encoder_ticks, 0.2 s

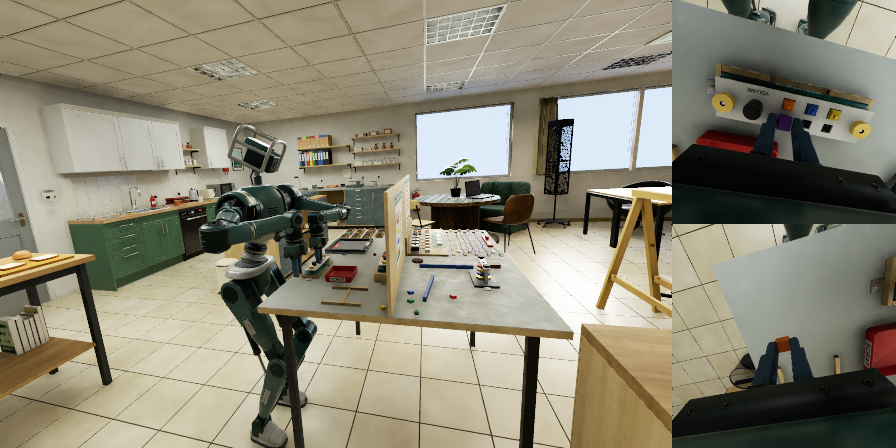R joints 77 67 -82 137 -96 91 69, 308 -232 104, 0 0 -100, -2 100 0, 18. L joints 71 29 -88 131 -108 95 102, 277 66 59, 0 0 -100, -2 100 0, 22. Torso joints 413. Base. Camera 815 -1220 492, -32 93 -19, 95 31 -7
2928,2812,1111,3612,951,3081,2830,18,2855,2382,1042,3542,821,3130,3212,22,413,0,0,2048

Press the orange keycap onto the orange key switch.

2926,2784,1109,3617,947,3086,2862,0,2861,2381,1050,3545,834,3136,3214,33,413,0,0,2048
